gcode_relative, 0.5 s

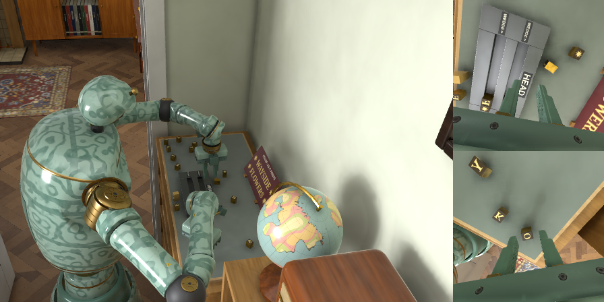R 340 -256 903, 0 0 -100, 64 -77 0, 35. L 479 87 931, 1 4 -100, 100 -5 0, 28. Base. Camera 58 -1117 1941, 30 76 -58, 94 -33 5

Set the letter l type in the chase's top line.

T2 G91 G1 X14.8 Y19.2 Z2.0 A16.6 B-1.7 C-41.9 S27.7
